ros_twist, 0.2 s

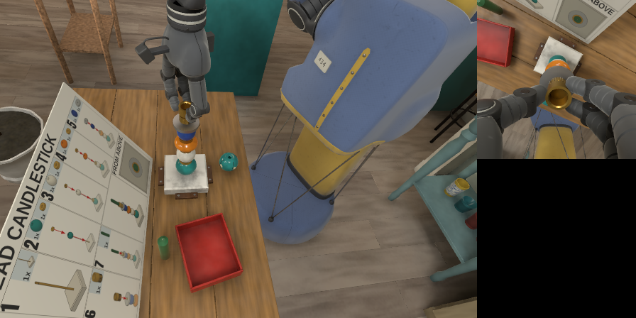R 665 16 264, 0 1 -100, -3 -100 -1, 21, tips 0 -22 176, 15 21 177, -15 22 178. Camera 862 399 663, -44 -44 -79, -82 54 16

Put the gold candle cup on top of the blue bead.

twist: {linear: {x: 0.005, y: -0.003, z: -0.001}, angular: {x: 0.01, y: 0.00, z: -1.86}}
gripper: {position: 0.006}
thumb: {thumb_x: 0.000, thumb_y: 0.000, thumb_z: 0.000}
index: {index_x: 0.000, index_y: 0.000, index_z: 0.000}
middle: {middle_x: 0.000, middle_y: 0.000, middle_z: 0.000}
